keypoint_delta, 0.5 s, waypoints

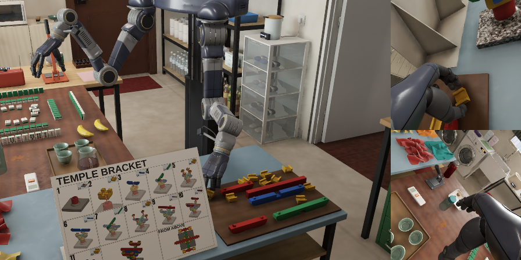R -588 519 1663, 0 100 0, -68 0 -73, 96, tips 15 -12 123, 21 106 124, 4 106 125, -13 107 122, -28 104 102. L 57 801 1225, 0 100 0, 53 0 85, 39, tips 15 -20 124, 24 -73 125, 6 -74 126, -10 -40 66, -21 -39 60. Base. Camera 837, 1 42 91, 100 -1 0

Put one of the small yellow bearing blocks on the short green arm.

R500500500499500501499500501 L499510500498501497503501504t499499500i500501500m500500500r500500500l500500500 B500500500
